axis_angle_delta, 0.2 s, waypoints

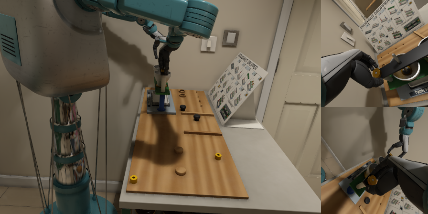R 388 -196 226, 0 -1 -100, 52 86 -1, 37, tips 14 20 124, 21 72 125, 4 71 126. L 561 -17 226, -1 1 -100, -84 54 1, 36, tips 15 -21 124, 22 -71 125, 4 -73 125. Base. Camera -442 -932 532, 68 61 -41, 69 -72 7

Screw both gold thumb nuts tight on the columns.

right position: 0.0 0.0 0.0; rotation: -0.02 0.02 1.00 20.5; gripper: 3.8; thumb: 0.0 0.1 0.0; index: 0.0 0.1 0.0; middle: 0.0 0.1 0.0
left position: 0.1 0.0 0.0; rotation: -0.01 -0.01 1.00 27.0; gripper: 3.6; thumb: 0.0 0.0 0.0; index: 0.0 0.0 0.0; middle: 0.0 0.0 0.1
base: 0.0 0.0 0.0
